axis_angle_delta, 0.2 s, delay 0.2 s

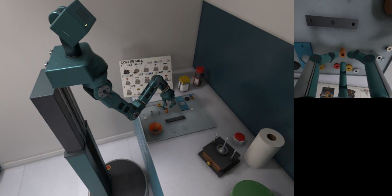R 483 180 72, -1 -1 -100, -91 41 0, 26, tips 0 -22 152, 18 11 152, -18 11 152. Base. Camera 191 -666 991, 13 72 -68, 98 -21 -4

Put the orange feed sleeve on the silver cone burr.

position: 0.0 0.1 -0.2; rotation: 0.77 -0.44 0.46 0.7; gripper: 2.6; thumb: 0.0 0.0 0.0; index: 0.0 0.0 0.0; middle: 0.0 0.0 0.0
base: 0.0 0.0 0.0
